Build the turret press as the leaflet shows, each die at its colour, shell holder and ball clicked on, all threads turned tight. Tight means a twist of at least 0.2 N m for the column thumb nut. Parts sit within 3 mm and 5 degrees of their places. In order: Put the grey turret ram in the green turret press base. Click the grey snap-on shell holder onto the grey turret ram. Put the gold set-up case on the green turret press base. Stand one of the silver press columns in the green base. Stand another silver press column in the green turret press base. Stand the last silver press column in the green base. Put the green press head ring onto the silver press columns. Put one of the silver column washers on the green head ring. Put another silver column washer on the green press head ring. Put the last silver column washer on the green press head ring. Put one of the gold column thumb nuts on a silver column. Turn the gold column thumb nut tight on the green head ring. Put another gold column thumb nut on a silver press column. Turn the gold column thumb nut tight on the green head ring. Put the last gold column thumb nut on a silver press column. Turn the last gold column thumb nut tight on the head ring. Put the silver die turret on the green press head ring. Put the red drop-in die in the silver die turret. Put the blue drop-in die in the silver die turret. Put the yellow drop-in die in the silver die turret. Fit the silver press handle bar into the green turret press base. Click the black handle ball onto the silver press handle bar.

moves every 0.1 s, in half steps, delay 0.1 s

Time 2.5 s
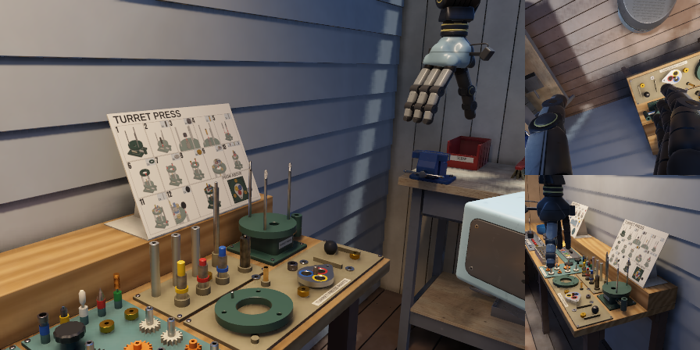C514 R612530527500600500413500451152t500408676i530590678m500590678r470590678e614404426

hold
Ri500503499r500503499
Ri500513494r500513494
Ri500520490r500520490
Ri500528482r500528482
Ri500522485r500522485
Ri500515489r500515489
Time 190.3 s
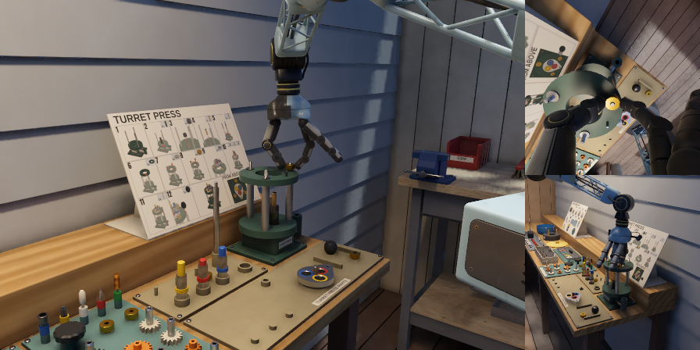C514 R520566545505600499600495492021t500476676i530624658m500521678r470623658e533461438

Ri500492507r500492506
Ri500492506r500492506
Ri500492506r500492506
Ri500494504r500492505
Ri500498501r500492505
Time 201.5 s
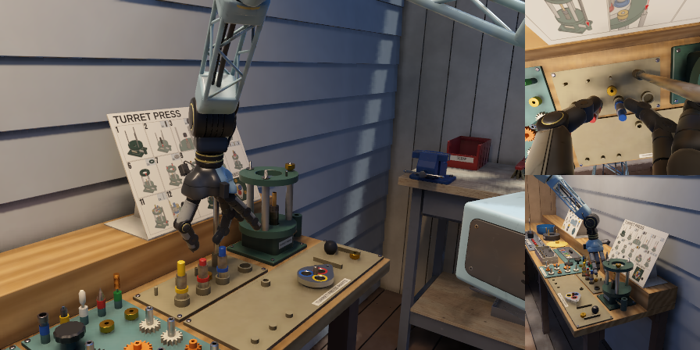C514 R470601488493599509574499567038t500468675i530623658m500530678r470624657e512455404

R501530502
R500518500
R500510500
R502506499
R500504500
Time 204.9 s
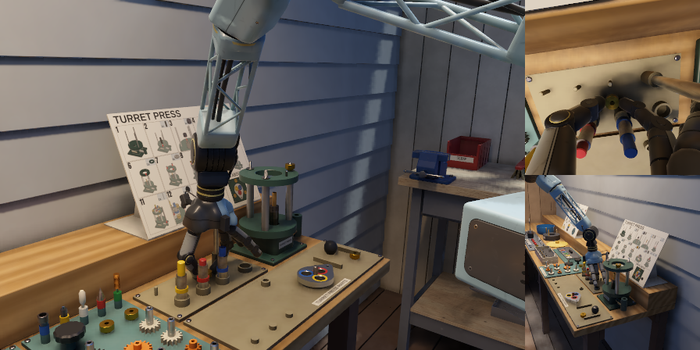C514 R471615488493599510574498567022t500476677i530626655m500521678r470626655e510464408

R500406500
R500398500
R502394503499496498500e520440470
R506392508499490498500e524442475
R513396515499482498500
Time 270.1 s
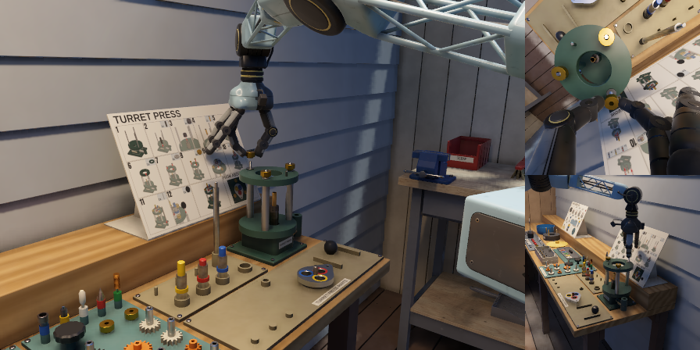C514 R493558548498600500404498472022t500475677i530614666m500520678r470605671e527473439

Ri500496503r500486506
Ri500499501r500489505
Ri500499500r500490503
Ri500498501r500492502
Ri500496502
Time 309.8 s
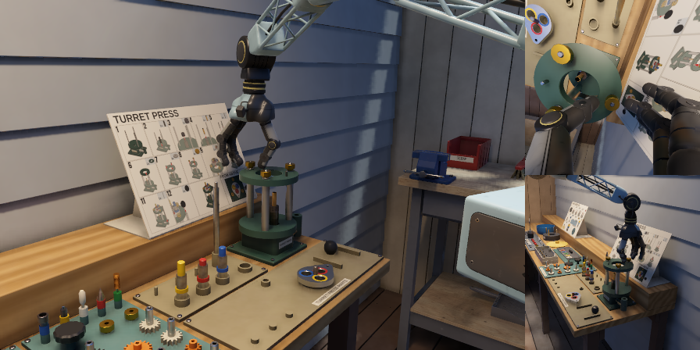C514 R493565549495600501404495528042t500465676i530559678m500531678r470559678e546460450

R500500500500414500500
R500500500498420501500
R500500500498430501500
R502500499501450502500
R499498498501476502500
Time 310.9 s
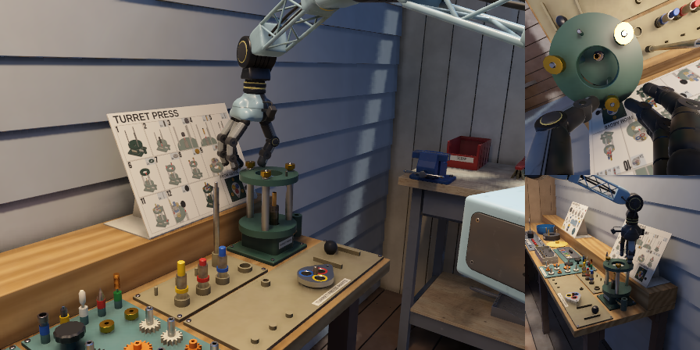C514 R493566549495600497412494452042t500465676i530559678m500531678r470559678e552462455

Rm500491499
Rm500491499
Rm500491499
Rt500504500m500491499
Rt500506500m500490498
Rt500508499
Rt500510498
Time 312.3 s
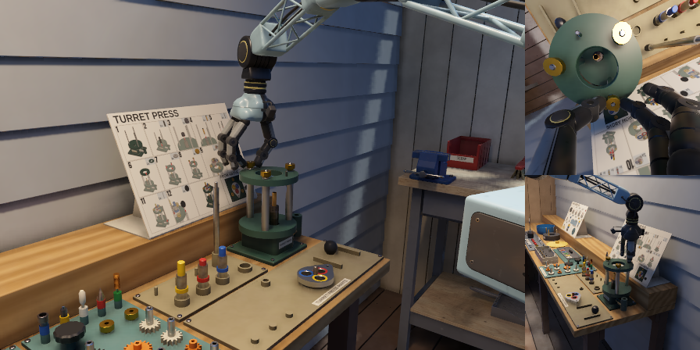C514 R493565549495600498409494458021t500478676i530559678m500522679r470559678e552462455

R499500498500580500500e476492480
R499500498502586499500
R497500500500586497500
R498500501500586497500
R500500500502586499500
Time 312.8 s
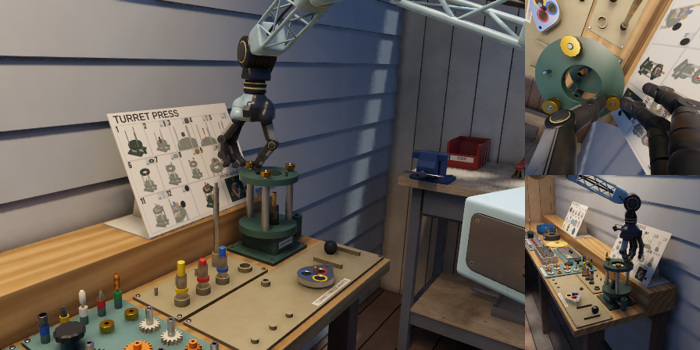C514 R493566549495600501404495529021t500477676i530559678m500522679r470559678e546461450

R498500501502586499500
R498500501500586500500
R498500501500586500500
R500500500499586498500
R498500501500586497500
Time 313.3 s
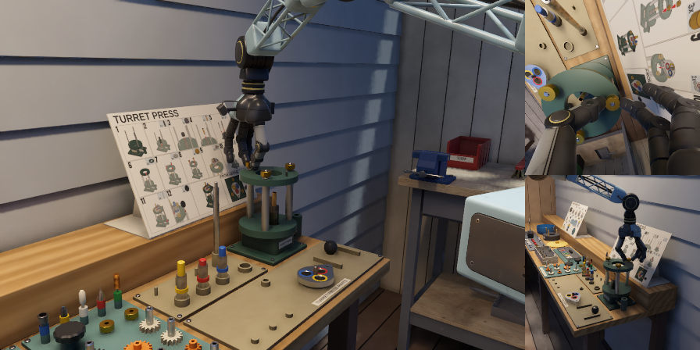C514 R493566549497600504455495589021t500477676i530559678m500521679r470559678e541461446

R500500503500586497500e473522487
R501498502500584500500
R501500502500584500500
R501500502500584500500
R501500502500582497500
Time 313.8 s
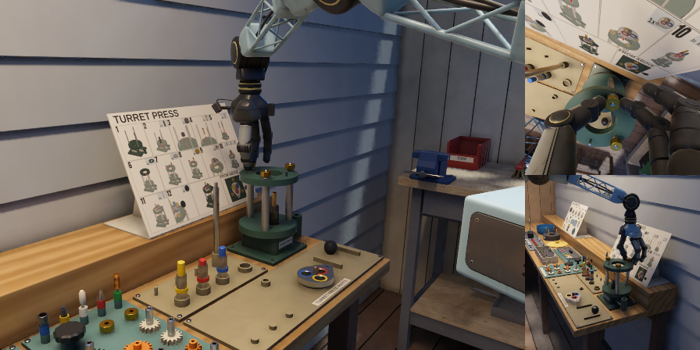C514 R493566548501600504532496595021t500477676i530559678m500522679r470559678e535466443

R501500502500582497500
R501500502500584500500
R503500500500584500500
R503500500500584500500e491524501
R503500500500582500500
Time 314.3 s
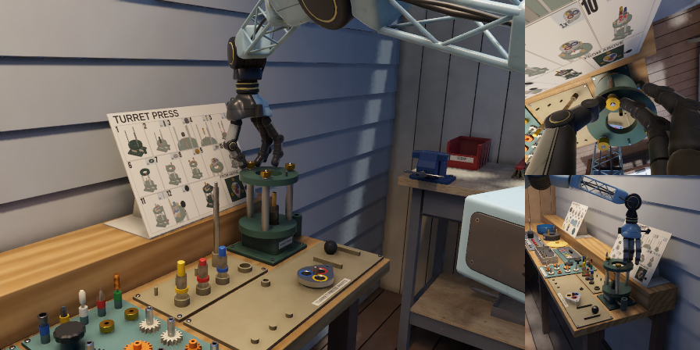C514 R493566549504600501589496545021t500477676i530559678m500522679r470559678e532471443

R503500500499582498500
R503500500499584498500
R503500500500584500500
R503500498500584500500
R503500498500584500500
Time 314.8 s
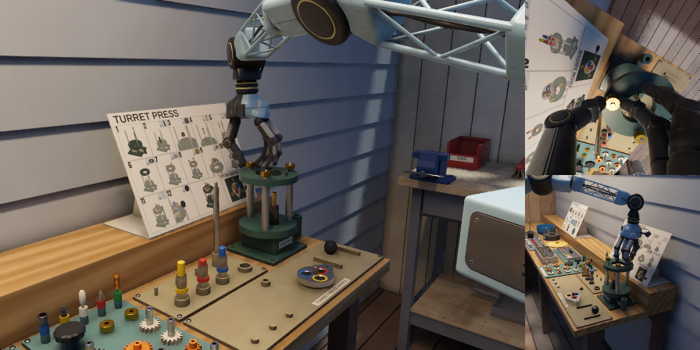C514 R493566549505600498595495469021t500477676i530559678m500522679r470559678e532477445

R503500498500584500500e489520498
R503500498500578500500e480532493
R500500497500568500500t500501500e482528493
R502500499500550500500
R502500499500524500500
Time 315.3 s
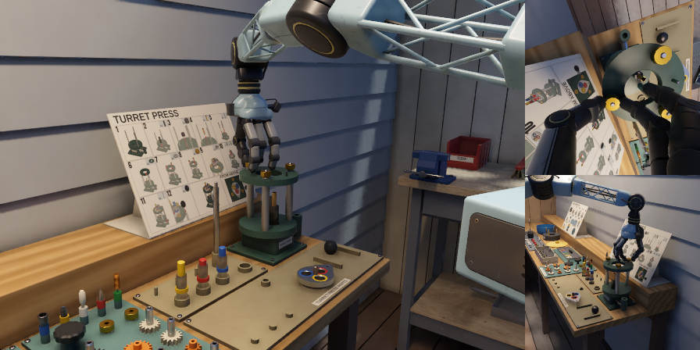C514 R493566549502600495549495413021t500477676i530559678m500521679r470559678e529482444

Rt500503499
R500500500t500506498
Rt500507497
Rt500489499m500508500
Rt500490498m500506499
Rt500490498
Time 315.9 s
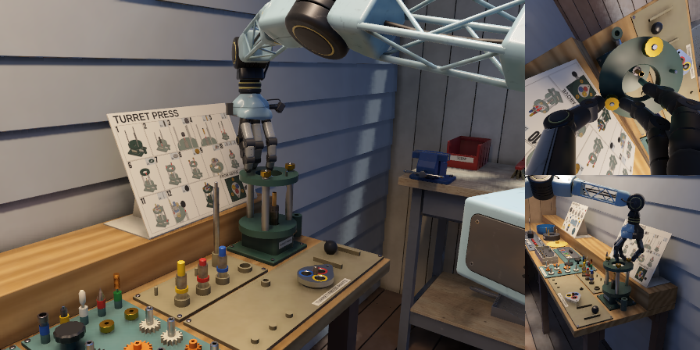C514 R493566549502600495540495408023t500475676i530559678m500521679r470559678e529483444

Rt500490500m500507500
Rt500496501m500505500
Rt500499501
Rt500502501
hold
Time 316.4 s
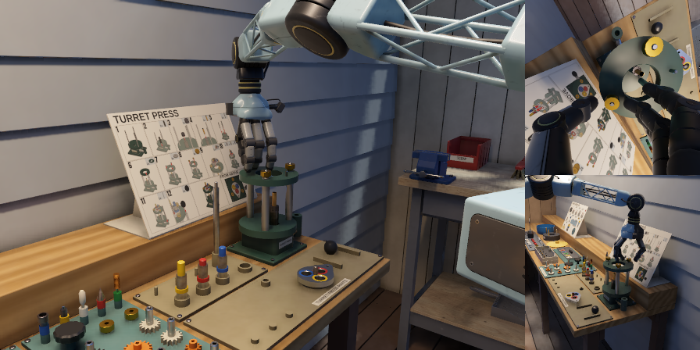C514 R493566549501600495540495408043t500464676i530559678m500530678r470559678e529483444

hold
hold
R500500500500478500500
R500500500498454501500
R500500500498434501500
R502500499500424500500e507480502
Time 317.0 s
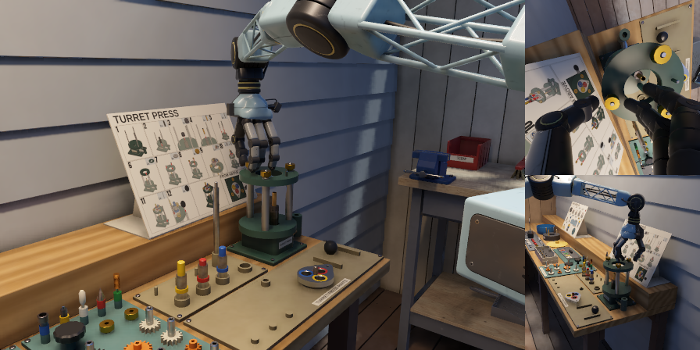C514 R493566549502600495559494420042t500465676i530559678m500530678r470559678e529482444

R502498499500418500500e511470502
R500496500501416502500
R503500500500416500500
R499500498500418500500
R499498498500418500500
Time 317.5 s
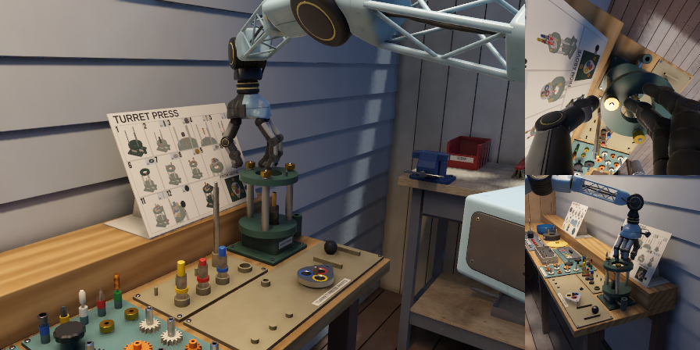C514 R493566549505600498599495484042t500465676i530559678m500530678r470559678e531477444

R500498500501416502500
R501498502501416502500
R500498500500418500500
R502500499500418500500
R500500500498418501500
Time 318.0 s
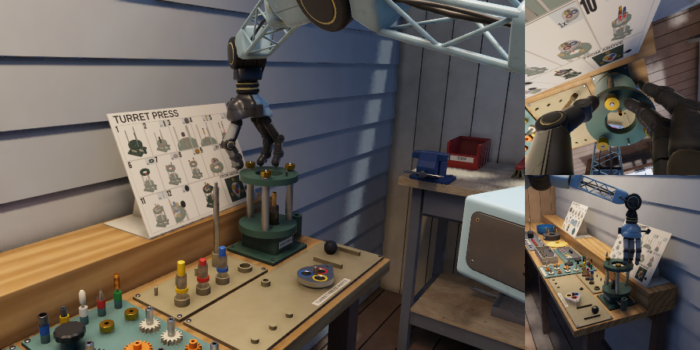C514 R493566549504600502581495558042t500465676i530559678m500530678r470559678e532471443

R502500499498416501500
R500500500501416502500
R500498500501418502500e510478500
R502498499500418500500
R503500500500416500500
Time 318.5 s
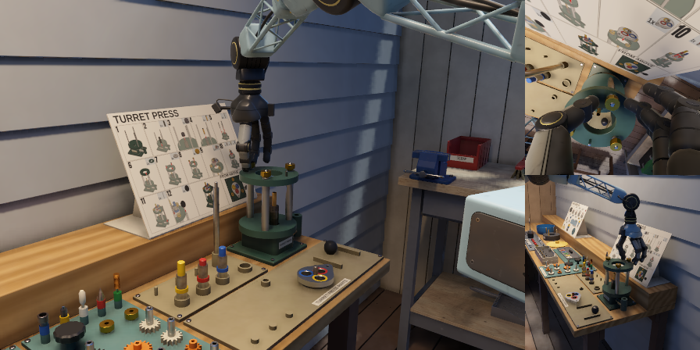C514 R493566549501600504517496598042t500465676i530559678m500530678r470559678e535465443

R500500500498416501500
R502498499498414501500
R501500502501414502500
R501500502501414502500
R502498499500414500500e518496514
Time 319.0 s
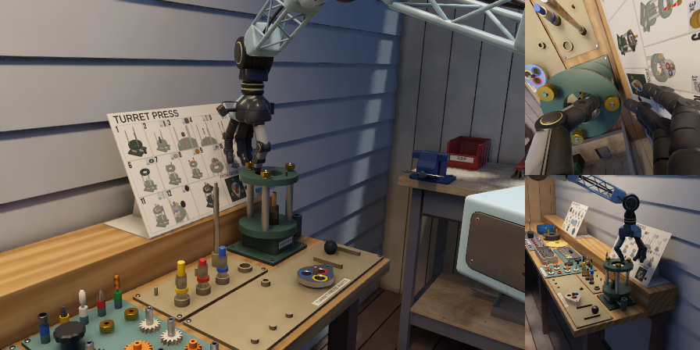C514 R493566549497600504441495581042t500465676i530559678m500530678r470559678e541461446

R500500500500414500500
R500500500498414501500
R500500500498414501500
R503500500500414500500
R500500500500414500500
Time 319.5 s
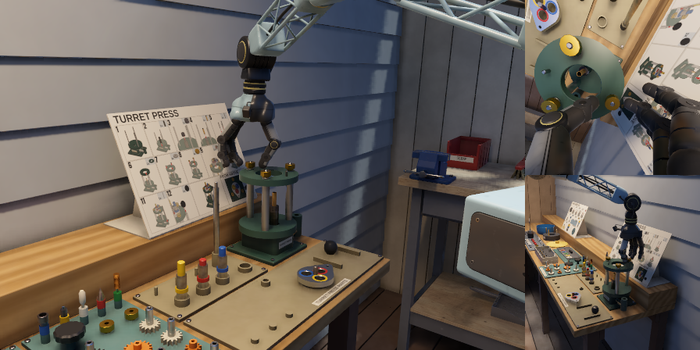C514 R493566549495600500401495513042t500465676i530559678m500530678r470559678e547461451

R500500500498420501500
R500500500498430501500
R500500500500450503500
R499498498501476502500
R503498500500494500500
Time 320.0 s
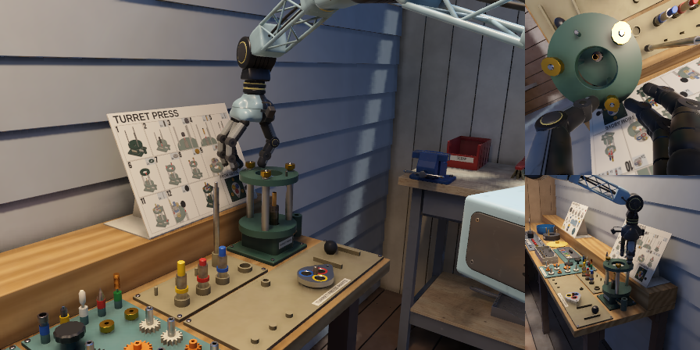C514 R493566549495600497412494453042t500465676i530559678m500530678r470559678e552463455

hold
hold
Rt500512500m500494502
R499500498m500491500
Rm500490499
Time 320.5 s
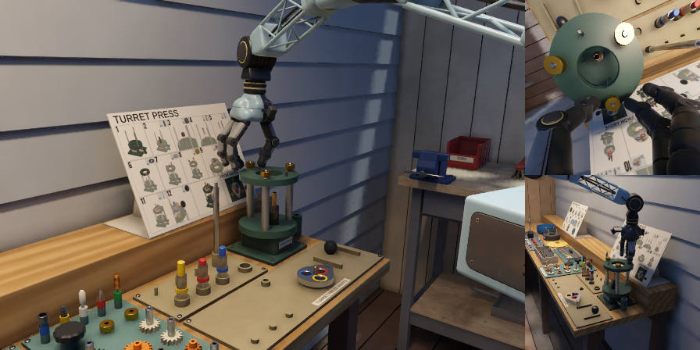C514 R493566549495600497412494452036t500469676i530559678m500528679r470559678e552463455

R500500500m500488497
Rt500504499m500489497
Rt500505499m500489497
Rt500507499m500489497
Rt500509498
Rt500511497
Rt500512496
Rt500512495
hold
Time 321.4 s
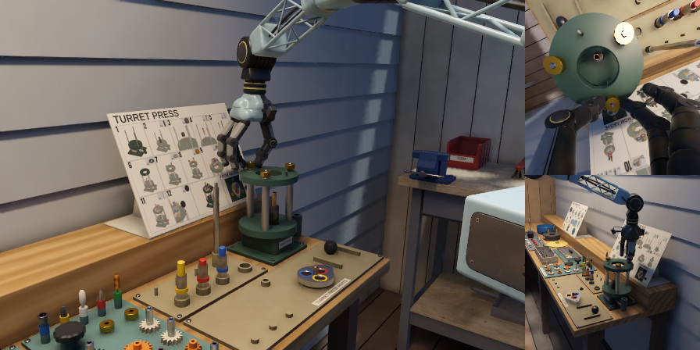C514 R493566549495600497412494453021t500477676i530559678m500522679r470559678e552463455

R500500500500504500500
R499498498500522500500e487498492
R499498498500544500500
R499498498502564499500
R499498498502580499500
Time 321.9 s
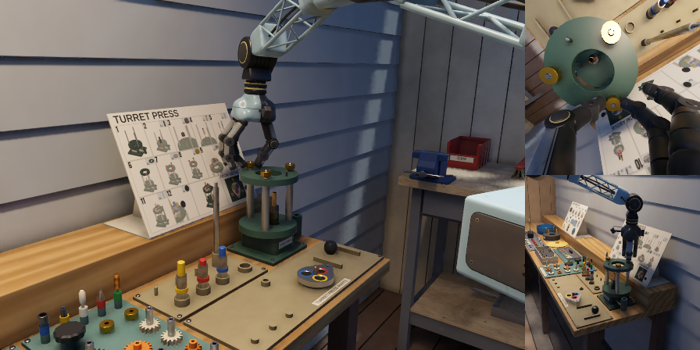C514 R493566549494600498404494474021t500478676i530559678m500522679r470559678e550462454

R498498501500586497500
R498498501499586498500
R498498501500586500500
R500498500502588499500
R498498501502588499500
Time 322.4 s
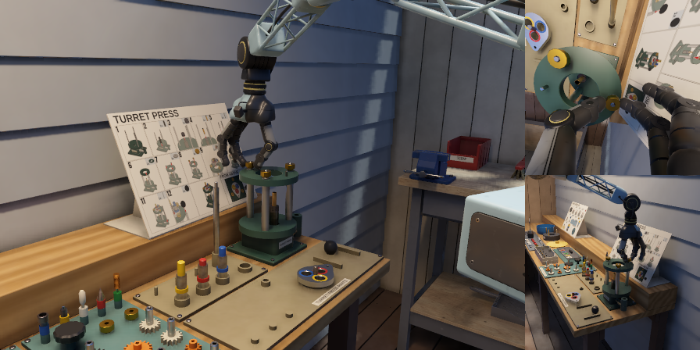C514 R493566549495600502414495551021t500477676i530559678m500522679r470559678e546461450

R498498501500586497500
R500498500499586498500e471512481
R501500502500584500500t500501500
R501498502502574499500
R501498502500560497500
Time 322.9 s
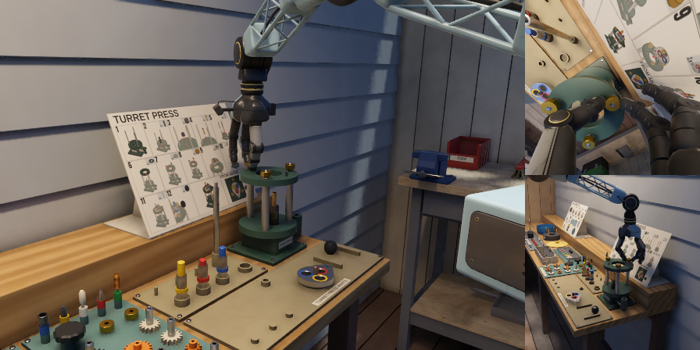C514 R493566549498600504476496597022t500476676i530559678m500521679r470559678e539462445

R500500500499536498500t500503499
R502500499500512500500t500506498
Rt500508498
hold
Rt500505498i500529498m500494498r500529498
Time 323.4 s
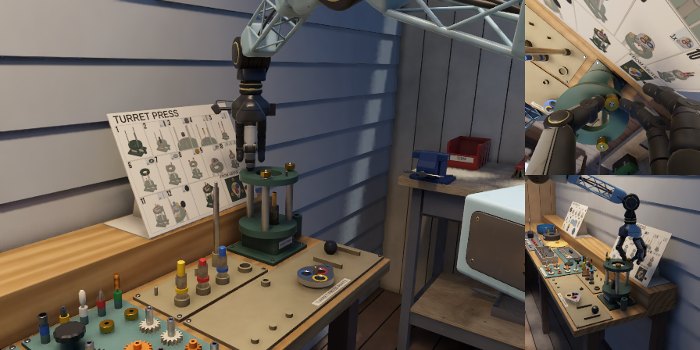C514 R493566549500600504498496600021t500475677i530559678m500520678r470559678e537464444

R502498499t500513495i500560483m500481492r500560483
Rt500521491i500549488m500469485r500549488
Rt500524490i500520494m500464482r500520494
Ri500496503r500495503
Ri500492505r500492505
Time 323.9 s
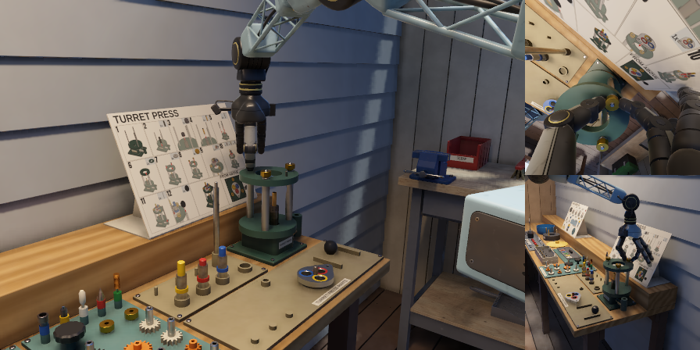C514 R493566549500600504497496600019t500477676i530610668m500520678r470610668e537464444

Ri500492505r500492504
Ri500492504r500492504
hold
Ri500496502r500494503
Ri500497501
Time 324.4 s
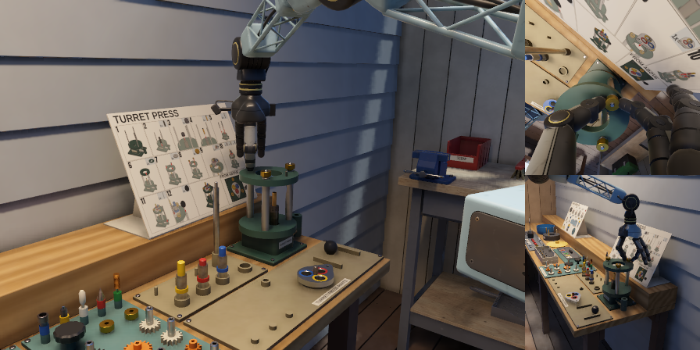C514 R493566549500600504497496600019t500477676i530597675m500520678r470597675e537464444

hold
hold
R500498500500522500500
R500498500500546500500
R502498499500564500500
R502498499500572500500
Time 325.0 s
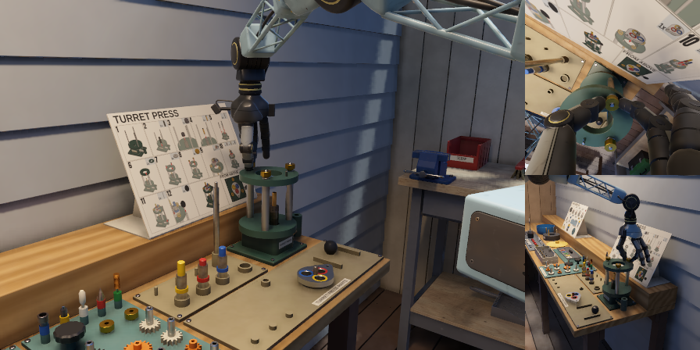C514 R493566549501600504520496598019t500477676i530595676m500519678r470595676e536465444

R502498499500576500500
R502498499498576501500
R502498499500570500500e489520498
R502498499500558500500
R500498500500534500500
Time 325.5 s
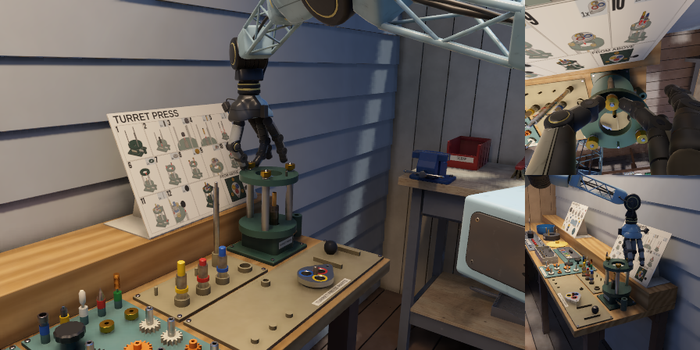C514 R493566549503600502576496565019t500477676i530595676m500520678r470595676e533469443

hold
R502498499500504500500
R502498499500502500500
hold
hold
R500498500500508500500
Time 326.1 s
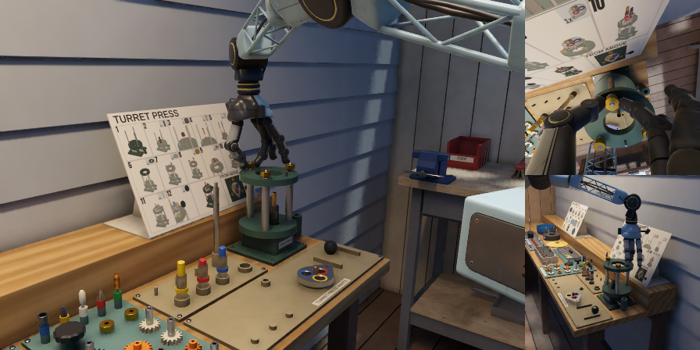C514 R493566549503600502582496557019t500477676i530595676m500519678r470595676e532470443

R500498500500514500500
R500498500500516500500
R502498499500516500500
hold
R500498500500506500500
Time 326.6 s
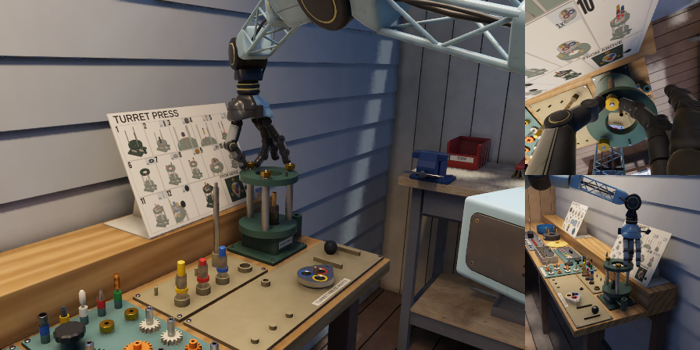C514 R493566549504600502587496549019t500477676i530595676m500520678r470595676e532471443

hold
hold
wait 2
R502496499
hold
hold
